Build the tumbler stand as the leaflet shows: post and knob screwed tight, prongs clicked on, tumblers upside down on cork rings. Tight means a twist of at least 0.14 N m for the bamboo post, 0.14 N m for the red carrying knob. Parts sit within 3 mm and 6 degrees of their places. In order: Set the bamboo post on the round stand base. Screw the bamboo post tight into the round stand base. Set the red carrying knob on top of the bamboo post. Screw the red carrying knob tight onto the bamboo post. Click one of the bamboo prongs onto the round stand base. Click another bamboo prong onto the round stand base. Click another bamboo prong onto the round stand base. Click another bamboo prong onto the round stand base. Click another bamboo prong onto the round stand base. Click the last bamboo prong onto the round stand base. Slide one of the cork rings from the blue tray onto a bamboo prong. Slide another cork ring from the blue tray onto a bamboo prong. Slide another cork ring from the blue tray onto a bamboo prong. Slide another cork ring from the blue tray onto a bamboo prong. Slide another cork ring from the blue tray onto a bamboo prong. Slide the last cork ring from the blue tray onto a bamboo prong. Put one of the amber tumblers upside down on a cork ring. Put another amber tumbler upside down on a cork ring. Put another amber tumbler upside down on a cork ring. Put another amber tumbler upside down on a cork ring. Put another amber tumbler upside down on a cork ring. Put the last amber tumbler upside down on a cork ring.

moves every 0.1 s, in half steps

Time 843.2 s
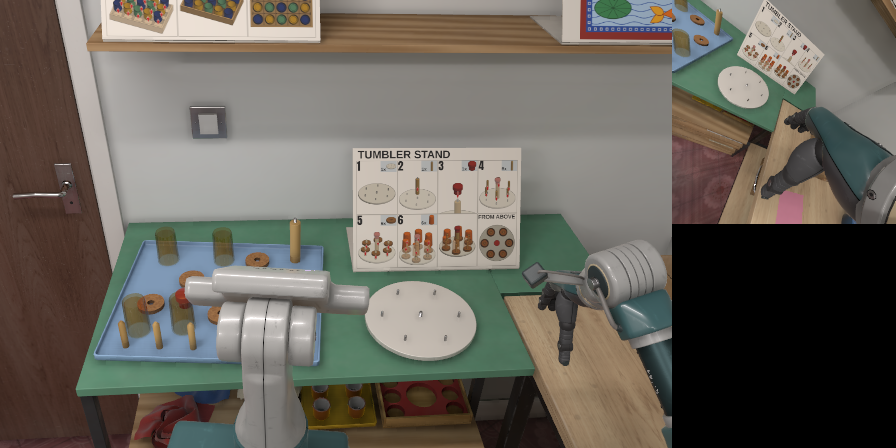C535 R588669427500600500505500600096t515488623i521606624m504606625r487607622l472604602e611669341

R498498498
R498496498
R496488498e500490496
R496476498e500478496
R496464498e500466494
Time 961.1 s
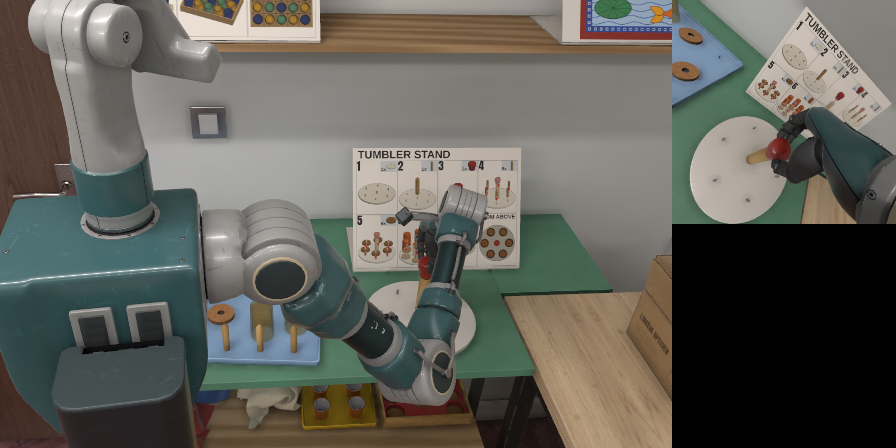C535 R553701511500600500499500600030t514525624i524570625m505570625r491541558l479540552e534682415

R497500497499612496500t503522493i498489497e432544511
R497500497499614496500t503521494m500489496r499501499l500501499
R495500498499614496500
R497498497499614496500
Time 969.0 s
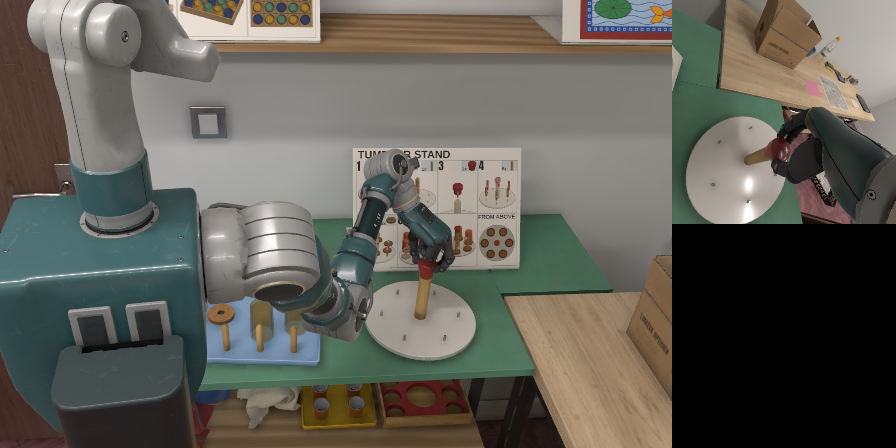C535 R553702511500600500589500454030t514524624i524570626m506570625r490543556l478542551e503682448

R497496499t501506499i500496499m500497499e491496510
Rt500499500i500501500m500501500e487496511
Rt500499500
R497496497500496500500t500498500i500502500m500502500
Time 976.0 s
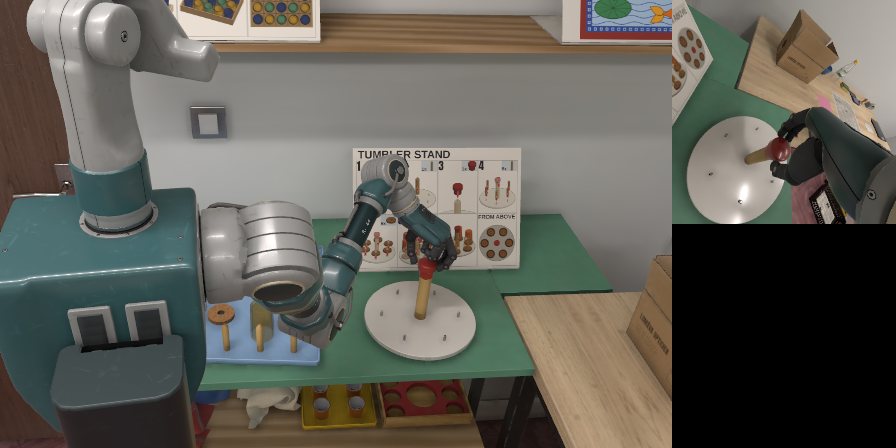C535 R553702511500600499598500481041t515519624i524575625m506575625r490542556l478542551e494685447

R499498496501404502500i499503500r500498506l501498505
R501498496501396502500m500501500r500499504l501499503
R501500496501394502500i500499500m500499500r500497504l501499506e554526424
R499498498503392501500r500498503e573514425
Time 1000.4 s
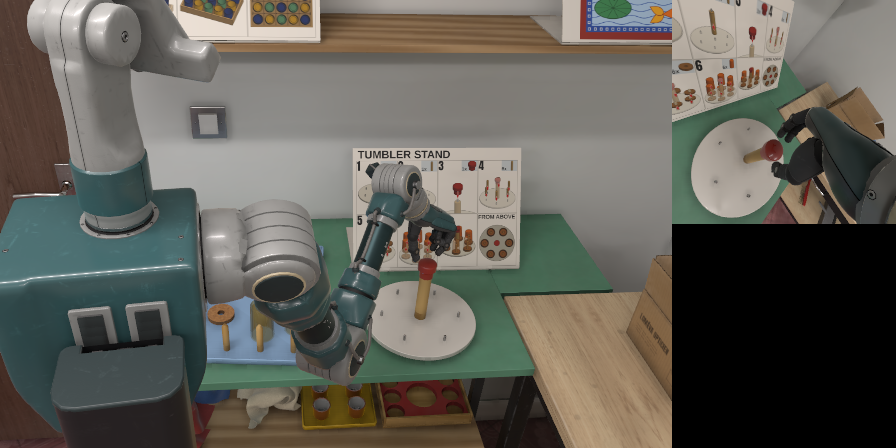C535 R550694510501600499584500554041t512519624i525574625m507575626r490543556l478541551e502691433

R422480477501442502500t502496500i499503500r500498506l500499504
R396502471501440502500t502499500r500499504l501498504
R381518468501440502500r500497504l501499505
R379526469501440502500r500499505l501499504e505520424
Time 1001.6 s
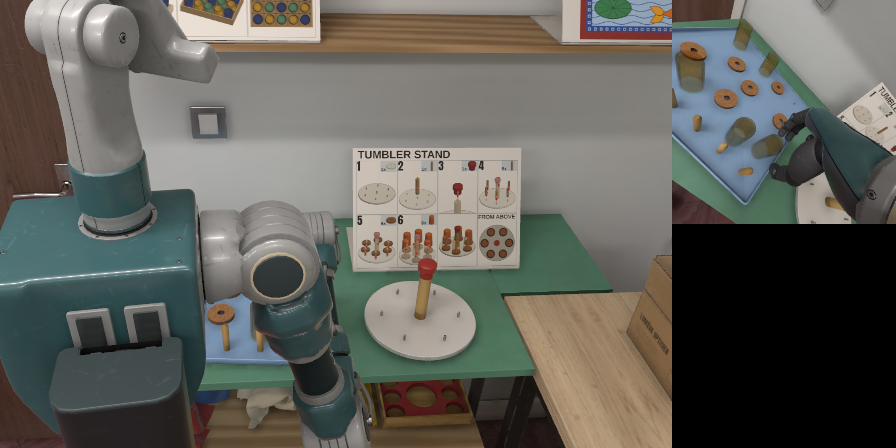C535 R481707493501600500470501595045t515517624i524576625m507577626r490540566l479539559e504698401

R381532470501440502500
R381532468501442502500
R381532468499446503500
R388534472499450503500e481504513
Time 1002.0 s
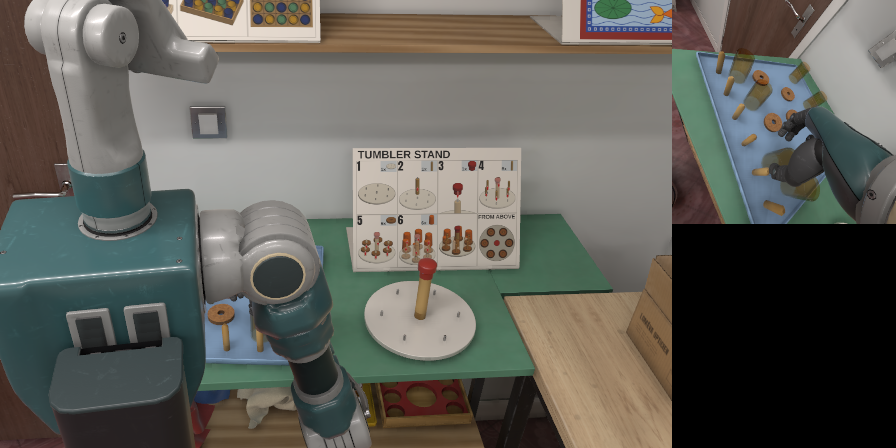C535 R457713487501600500435501576045t515517624i524576625m507577626r490540566l479539559e504698402

R419534480499456503500
R456532488501464502500
R483520495501480502500
hold
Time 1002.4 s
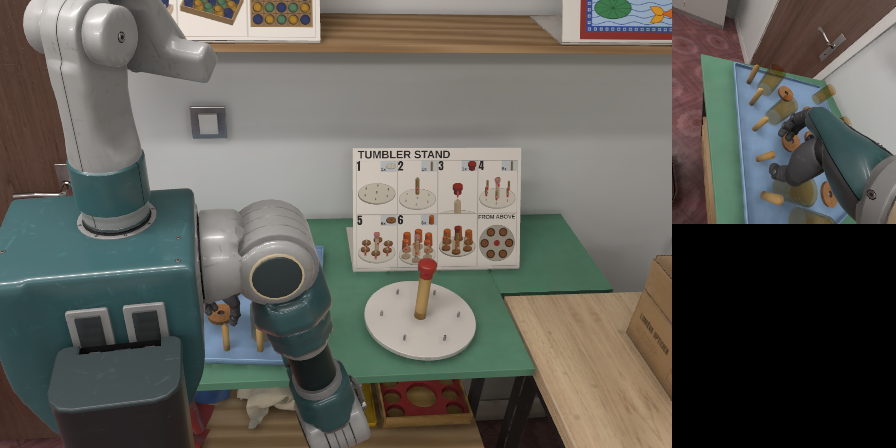C535 R448719486501600500421500561045t515517624i524576625m507577626r490540566l479539559e503698404

hold
R497500497
hold
R499500498
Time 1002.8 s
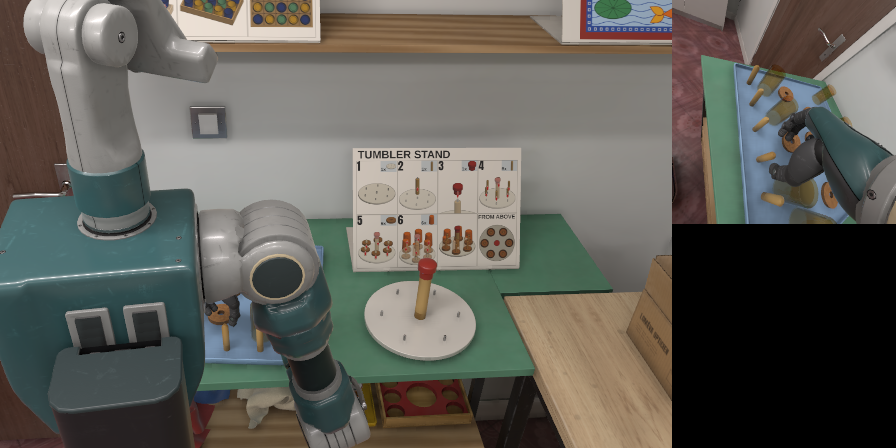C535 R448719485500600500421500561045t515517624i524576625m507577626r490540566l479539559e503698404

hold
hold
hold
hold
R503522497t500505500i500495500m500495500
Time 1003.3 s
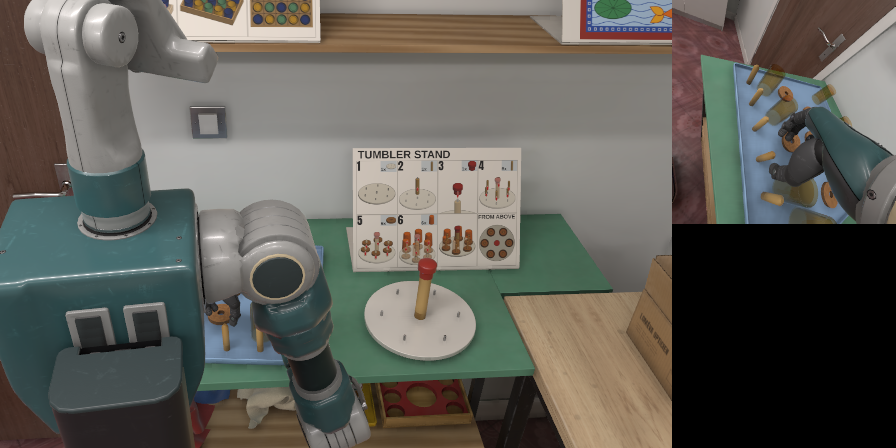C535 R448719486500600500421500561044t515517624i524576625m507577626r490540566l479539559e503698404

R505544496
R504546494500498500500t500505500i500495500m500495500
R501532496t500504500i500495500m500495500
R499518498t500504500
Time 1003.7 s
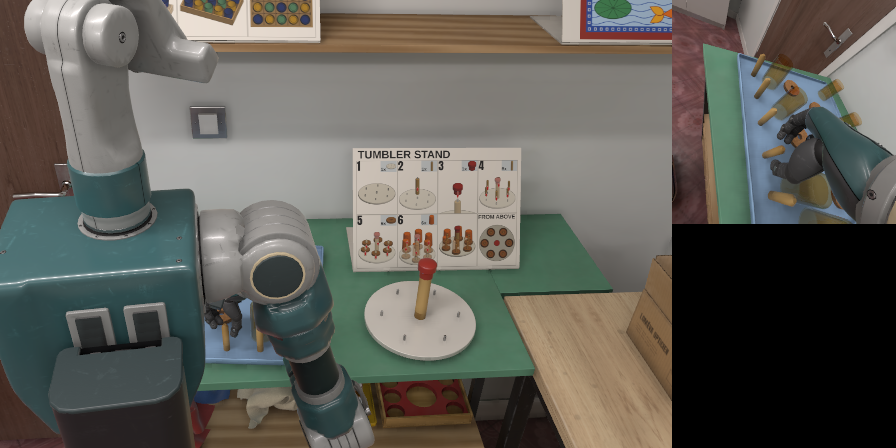C535 R449727485500600500420500561032t515523624i524569625m507570626r490540566l479539559e504698401

Rt501500500i500499500m500499500
Rt501507499i500497500m500496499r500500499l500500499
Rt500501500i500499500m500499500r499500500l501500500
Rt500504499i500498499m500497499
Rt499499500i500501500m500501500r500500501l500500501
hold
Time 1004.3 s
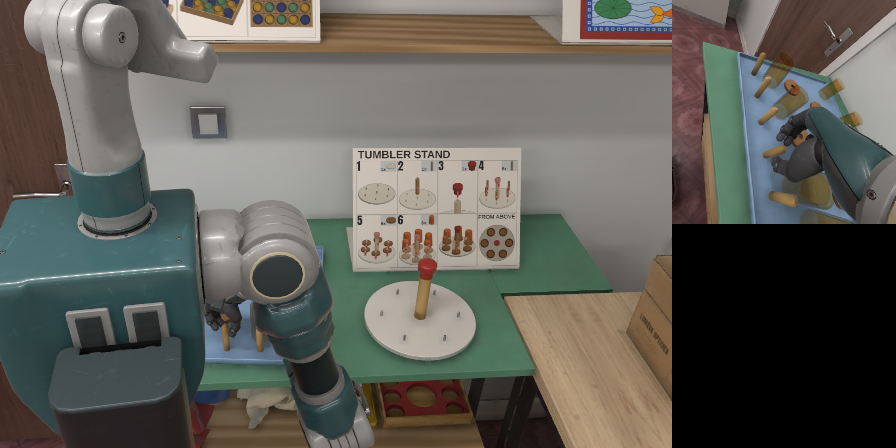C535 R449728485500600500420500561026t515527624i524567625m507567625r490540566l479539560e504698401

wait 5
R497502499t500504500i500495500m500496500
hold
Ri500495500m500495500
R499500498t500503500i500495500m500495500
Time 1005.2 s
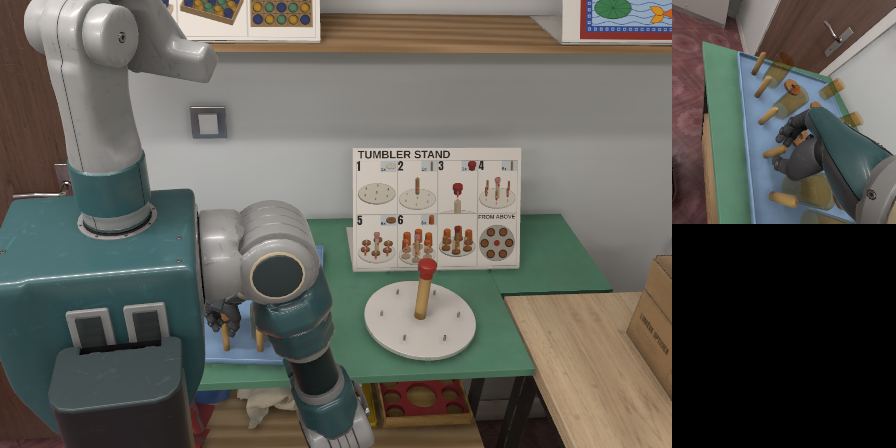C535 R449728486500600500420500561019t515530624i524563625m507564625r490540566l478539560e504698401

Ri500495500m500496500
Rt500503500i500495500m500495500
Rt500503500i500495500m500495500
Rt500503500i500495500m500495500
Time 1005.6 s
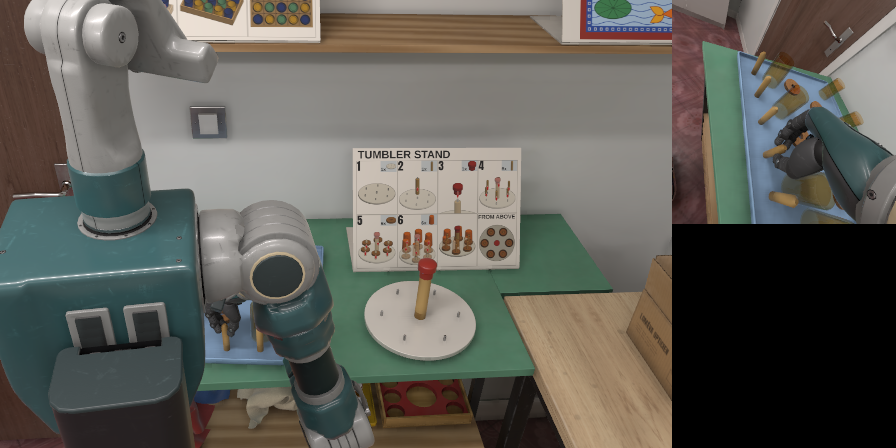C535 R449728486500600500420500561010t515532624i524558626m507558625r490540566l478539560e504698401

Rt500499500m500495500
Ri500500499m500495500
R499492498t500504499i499497499m500499499r500500499
R499482498t501511498i499496499m499499499r500500498l501501498
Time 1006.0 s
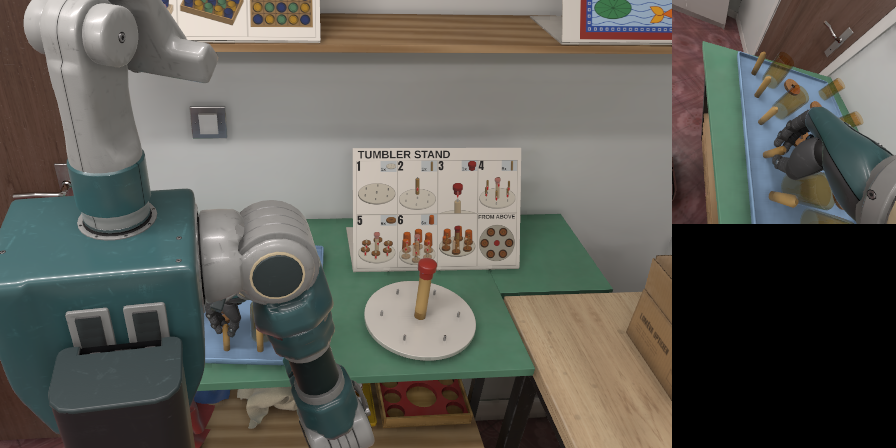C535 R449728486500600500420500561009t515531624i524555625m507554626r490540566l478539560e504698401

R497470499t501512497i499495498m499499498r500500497
R497462497i499494498m499497498r500500497l501500497
R497462497i499493498m500495498r500500497l501500497
R499470498r500500497e494500508
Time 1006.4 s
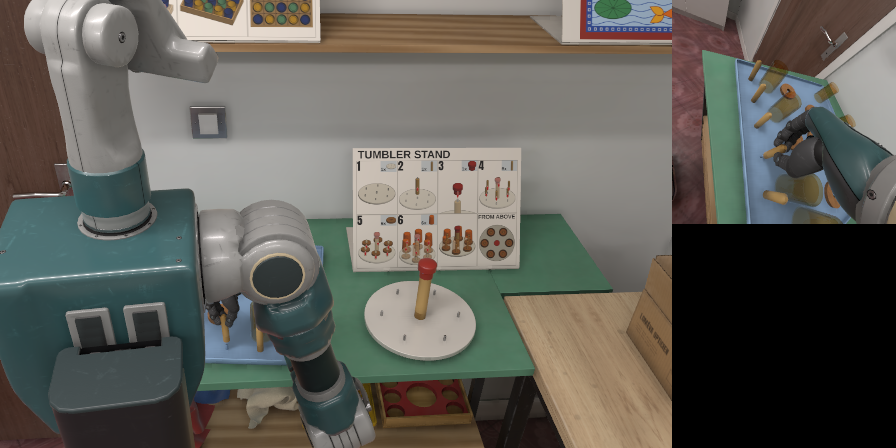C535 R449721486500600500420500561006t515534624i524555626m506555625r490540563l479539557e505698403

R499484498i498492498r500500497l500500498
Ri498493497r500500497l500500498
hold
Rt501510497m500497498r500501497l500501498
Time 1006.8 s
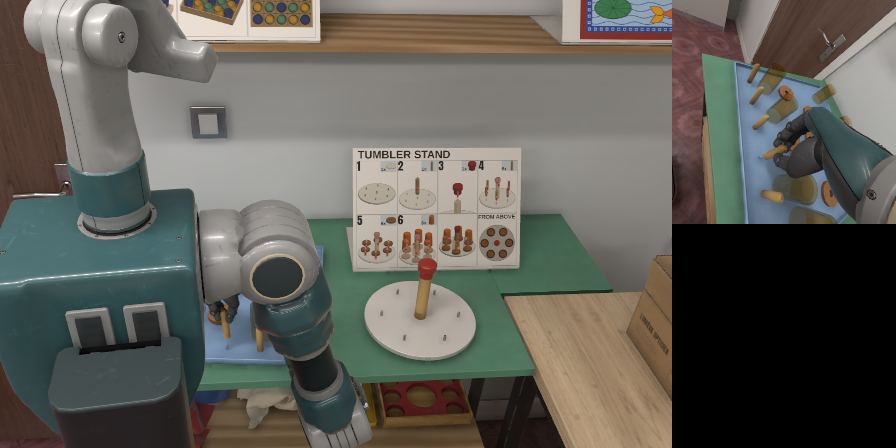C535 R449719486500600500420500561005t515534624i524554626m506554625r490540560l479539554e504698404

R499494498
R505466496500502500500
R518438496500506500500r499501498l500501498
R555430493500508500500
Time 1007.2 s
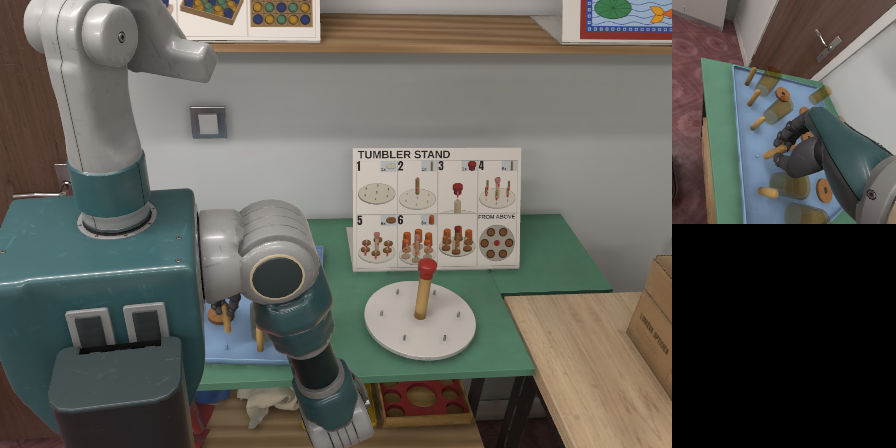C535 R451713485500600500422500562006t515534624i524554625m506554625r490541557l479541552e505698406

R593442488500508500500i498493498r500501499
R620470485498508501500t502511497i498492497m500496498r500502499l500501499e565480467
R630496484499506503500t502512496m499495498e561478451
R631510486499506503500e558474443
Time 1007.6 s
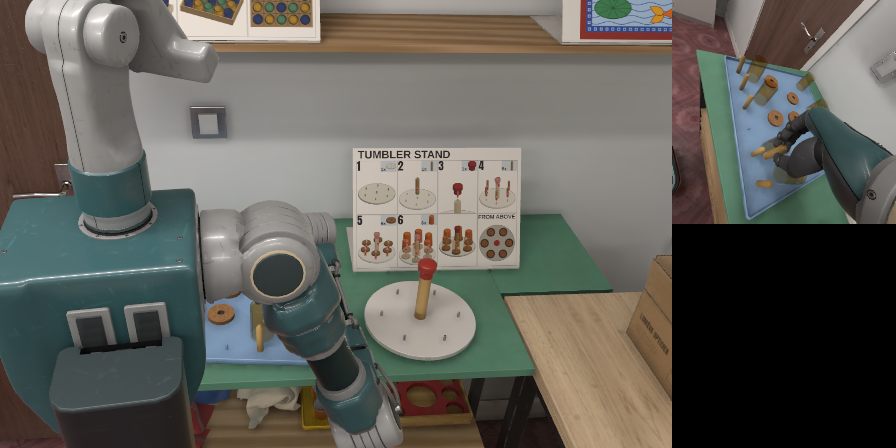C535 R474706483499600500425499566005t515534624i524554626m506554625r490543556l478542551e517694400

R633512485498506501500e553472447
R633510485498508501500
R633512485500508500500t502512497i497491497
R633512487500506500500
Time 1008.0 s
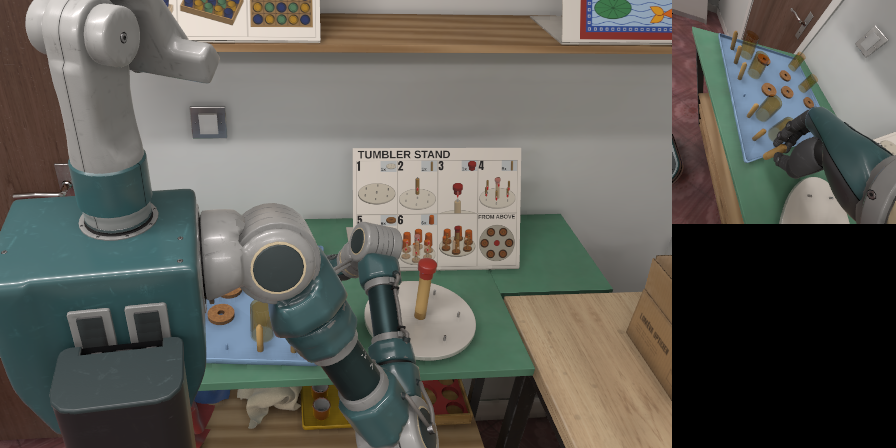C535 R501708480498600500429499570005t515535624i524555626m506554625r490543556l478542551e527688389

R631512488499506503500e530476477
R631510488499506503500e527478486
R631510488500506500500e530478494
R632510496499506498500e536474511
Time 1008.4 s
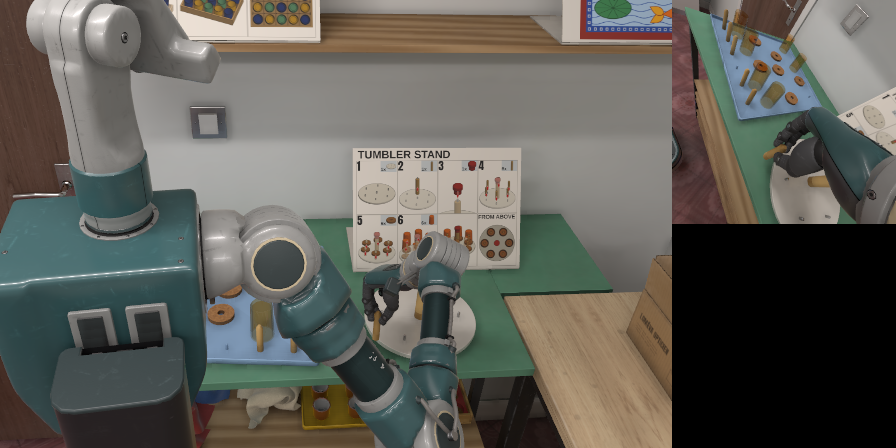C535 R529711478496600500432498573005t515535624i524555626m505554625r490543556l478542551e533683386

R630512509500508500500
R625512530500508500500i498489496m501497499
R618512552500508500500
R600508579499508498500
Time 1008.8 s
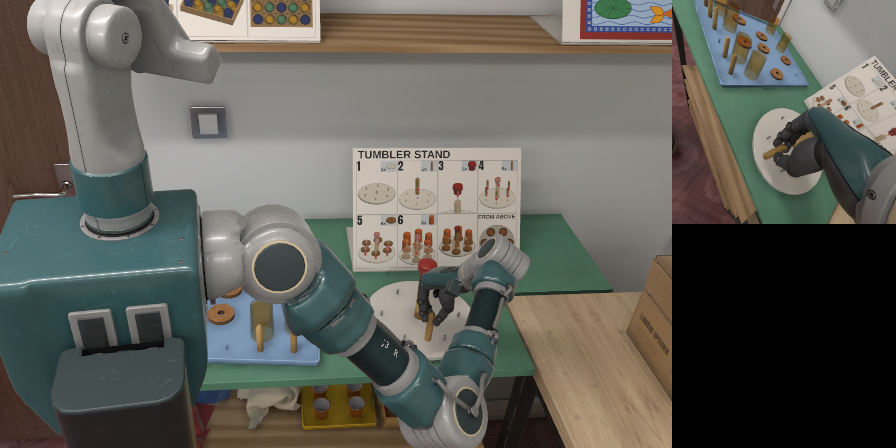C535 R556713483495600500436497576005t515535624i525554626m506554625r490543556l478542551e541677395

R581508599499508498500
R564508609499506498500
R553508609501506497500
R538514584501506497500
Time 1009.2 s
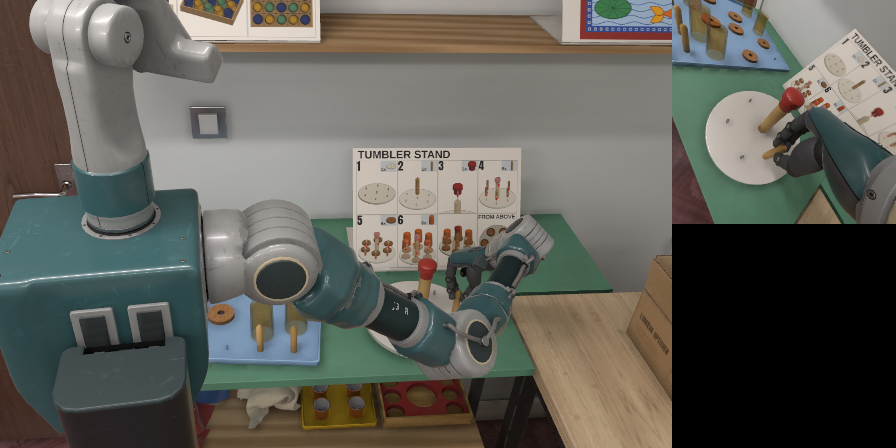C535 R571716505494600499439497579005t515534624i525554626m507554625r490543556l478542551e547668420

R523522553501506497500
R509518525
hold
hold
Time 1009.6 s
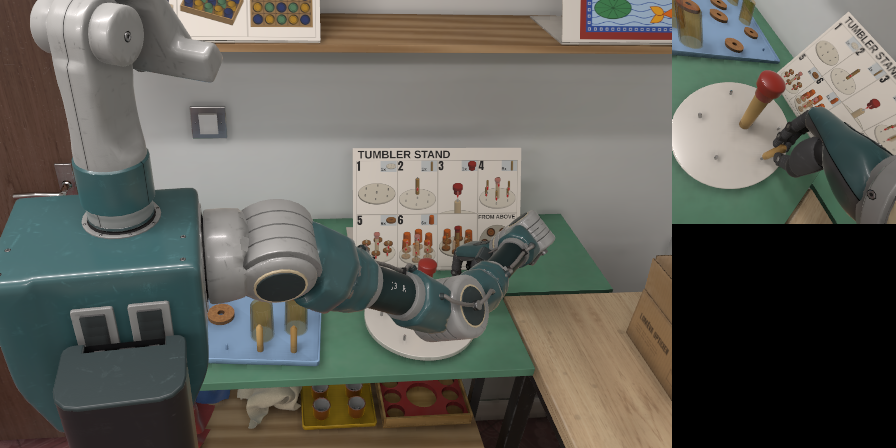C535 R575719513495600499441497581005t515534624i525554626m507554625r490543556l478542551e546664430

hold
R497498497
hold
hold
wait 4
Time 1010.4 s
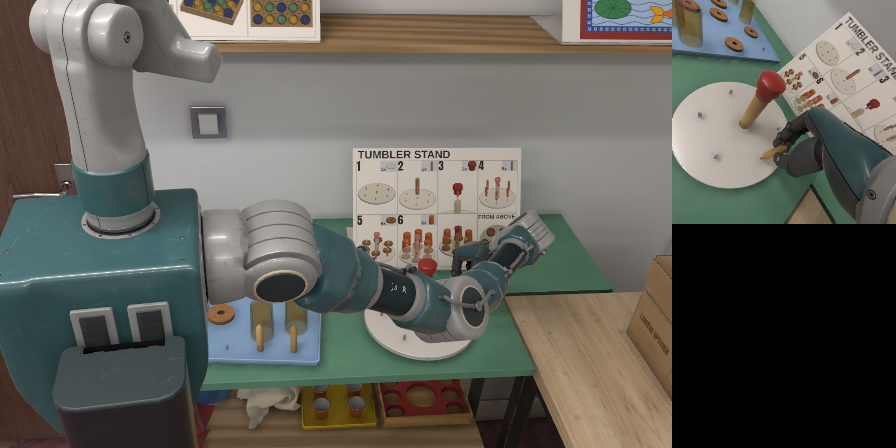C535 R575719513495600500441497581005t515534624i525554626m507554625r490543556l478542551e545664430

R496496495t504512496i496489495
hold
hold
hold
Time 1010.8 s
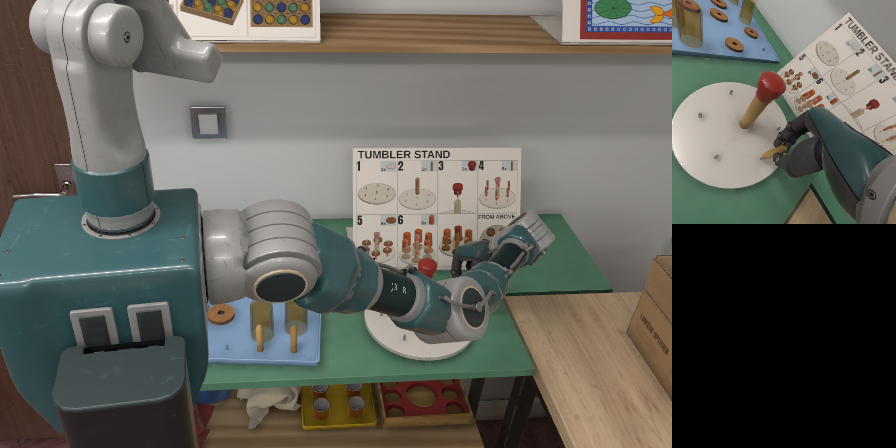C535 R575719513495600500441497581005t515534624i524554626m507554625r490543556l478542551e546664429

R497502497
R499506498
R499508498
R497508497
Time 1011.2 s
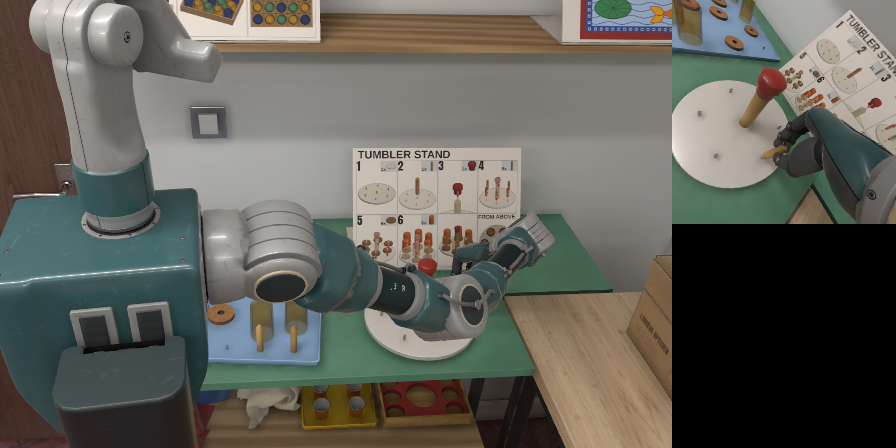C535 R575721513495600500441497581005t515534624i524554626m507554625r490543556l478542551e545664431

R496510495
R496512495
hold
hold
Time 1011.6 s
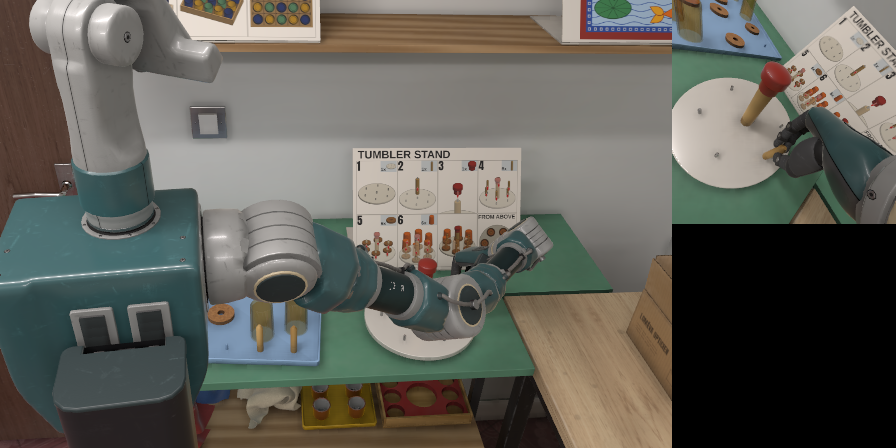C535 R575723513495600500441497581005t515534624i524554626m507554625r490543556l478542551e545664431

hold
hold
R496504495
R496512495
R497514497
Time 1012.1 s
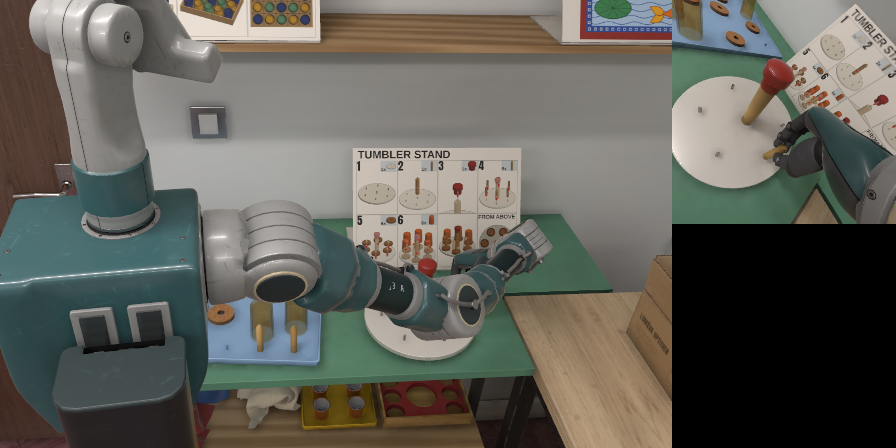C535 R575725513495600500441498581005t515534624i524554626m507554625r490543556l478542551e544665431

R497510497
R497506497t502512496i497489496m500498499
R496506495
hold
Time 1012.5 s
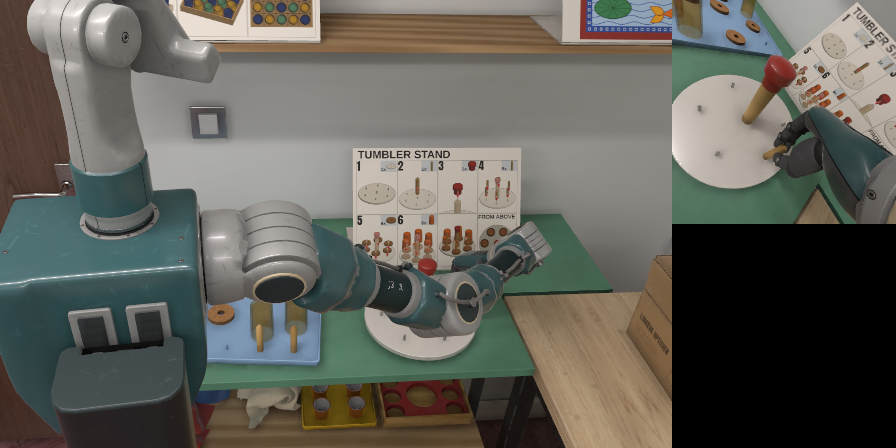C535 R575725513495600500441497581005t515534624i523554626m507554625r490543556l478542551e544664433

hold
R499502496
R499498496
R497494497
R497492497
hold
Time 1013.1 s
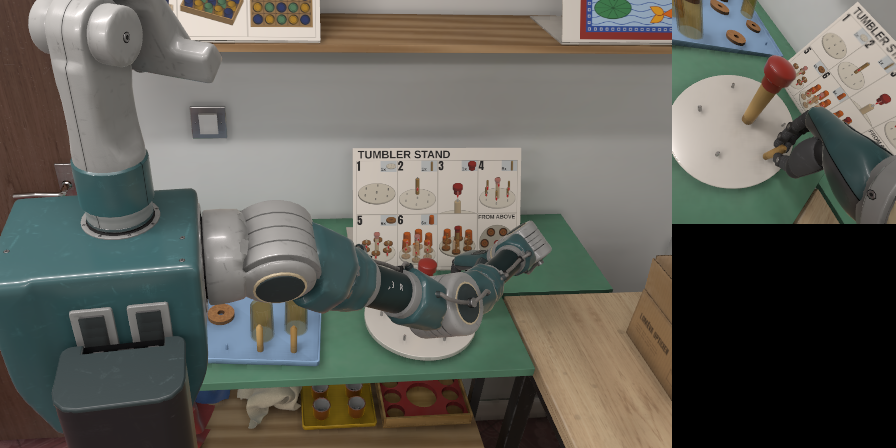C535 R575725513495600499441498581005t515534624i523554626m507554625r490543556l478542551e544665432

hold
hold
Rt501506499i499495498m500499500
R497490497t501500500i501500500m500499500
R497468497t500499500i500501500m500501500
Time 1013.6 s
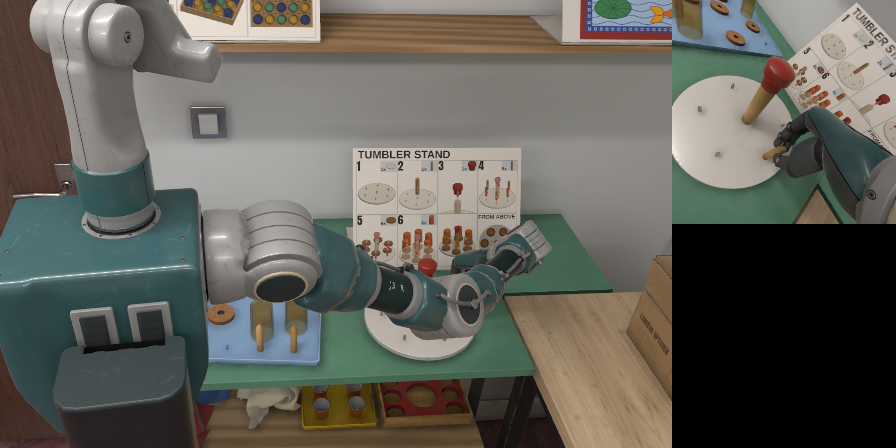C535 R575724513495600500441497581008t515532625i524555626m507555626r490543556l478542551e544665432

R494444500500496500500t500499500i499502500m500502500
R474430516500480500500t500499500i499502500m500503500
R449432535500464500500t500495500i500509500m500509500r500499502l500499501
R419454560499456498500t500491500i500512500m500512500r500498506l501498505
